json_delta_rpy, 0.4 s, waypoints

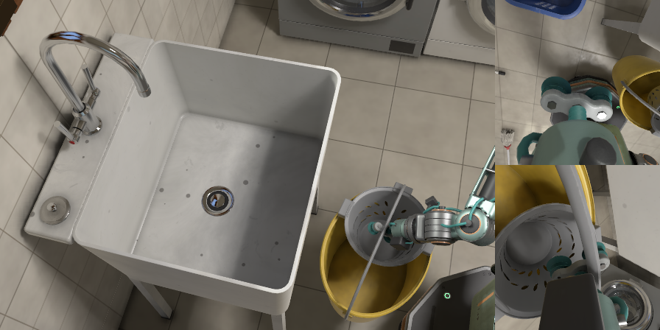R 419 -172 612, 63 -8 -77, 77 -8 64, 40. L 544 226 763, 0 0 -100, 0 -100 0, 40. Camera 507 353 1989, 19 -41 -89, -96 -26 -8

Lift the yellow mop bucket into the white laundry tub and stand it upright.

{"right": {"position": {"x": -0.9, "y": 0.2, "z": 2.3}}, "left": {"position": {"x": -0.2, "y": 0.1, "z": 0.1}}}
